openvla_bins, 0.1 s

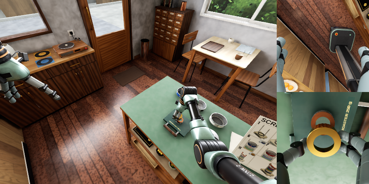R 280 163 823, 0 68 73, -64 56 -53, 49, tips 0 -33 145, 12 34 146, -12 33 147. L -367 17 412, 0 69 72, 100 -1 1, 126, tips 0 75 145, 12 -74 147, -12 -74 147. Base. Camera 782, 0 -69 -72

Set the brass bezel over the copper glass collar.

131 131 128 128 128 128 69 128 128 128 128 128 128 128 128 128 128 128 128 128 128 128 255 128 128 128 128 128 128 128 128 128 128 128 128
